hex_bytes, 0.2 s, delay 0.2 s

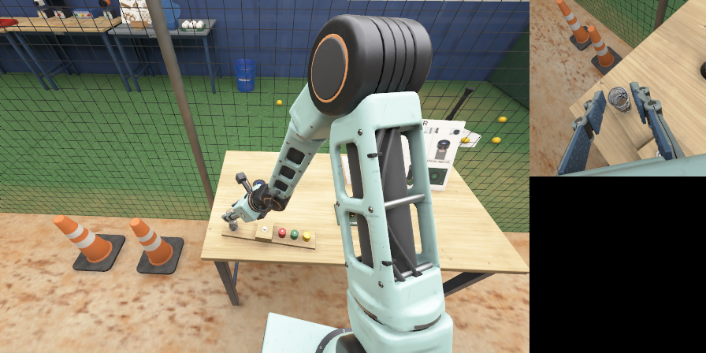R -114 648 432, -52 79 34, 54 0 84, 44. Base. Camera 777, 0 74 68, 100 0 0

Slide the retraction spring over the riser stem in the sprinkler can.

81B8007DD800800800CB0800800800
